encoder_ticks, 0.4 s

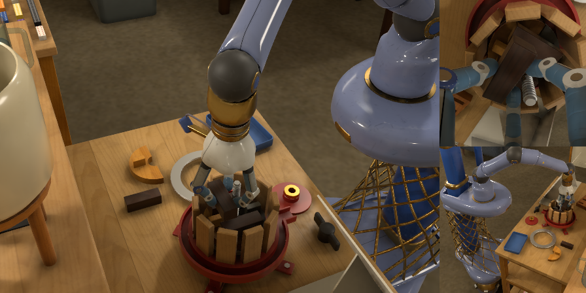R joints 9 48 43 82 -35 63 -139, 575 164 173, 1 0 -100, -100 2 -1, 32, tips 0 -26 146, 20 12 146, -19 12 146. Torso joints 517. Base. Camera 851 703 843, -32 -66 -68, -91 41 3
2149,2595,2540,2983,1650,2768,471,32,0,-26,146,20,12,146,-19,12,146,517,0,0,2048

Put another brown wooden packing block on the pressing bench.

2205,2478,2573,3012,1722,2838,489,16,0,-20,144,21,8,146,-20,8,145,517,0,0,2048
